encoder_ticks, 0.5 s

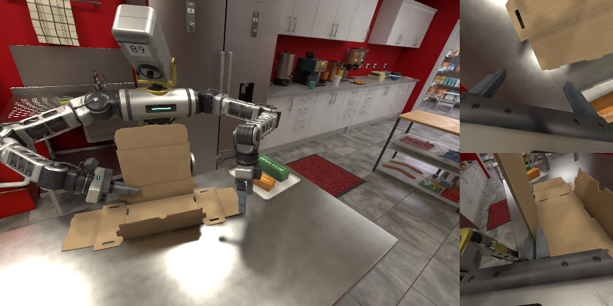R joints 43 70 -54 116 -46 49 -70, 379 -132 1031, 6 92 -39, 100 -8 -3, 3. L joints 89 40 -82 90 -101 88 -80, 539 188 1039, 24 -2 -97, -75 63 -20, 110. Torso joints 453. Base. Camera 979 -97 1495, -78 38 -49, 39 92 8
2534,2850,1433,3365,1522,2601,1256,3,3062,2502,1113,3075,900,3044,1143,110,453,0,0,2048

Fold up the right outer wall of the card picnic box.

2430,2853,1492,3319,1694,2620,1072,0,3047,2456,1103,3063,881,3032,1179,110,453,0,0,2048
